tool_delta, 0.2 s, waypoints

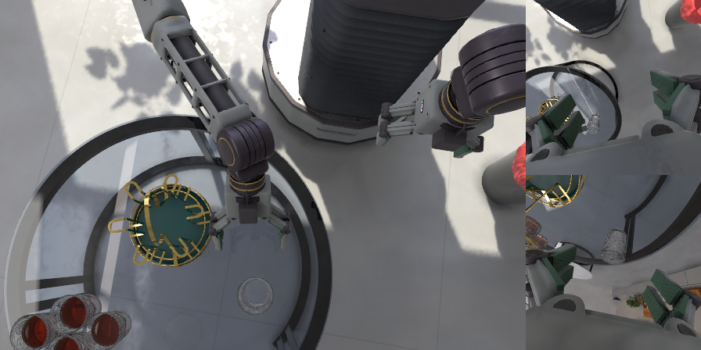R -24 807 35, 2 76 -65, 100 -1 2, 112. L 253 621 193, 0 100 0, 99 0 -16, 112. Camera 1450, 0 98 21, 100 0 0

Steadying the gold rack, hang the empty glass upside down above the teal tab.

R494505553500497499500 L500500500500500500500
